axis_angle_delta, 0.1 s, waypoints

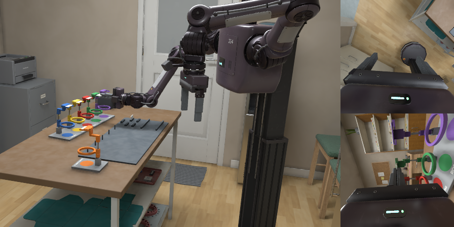R 571 -613 165, 80 -60 2, 1 -1 -100, 1. L 423 374 352, 0 0 -100, 0 -100 0, 110. Base. Camera 818 1394 661, -29 -91 -28, -96 29 5

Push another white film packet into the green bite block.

right position: 0.4 -0.2 0.0; rotation: -0.66 -0.75 0.04 1.8; gripper: 0.0
left position: -0.1 0.0 0.0; rotation: -0.47 -0.88 0.06 0.1
base: 0.1 0.0 0.0
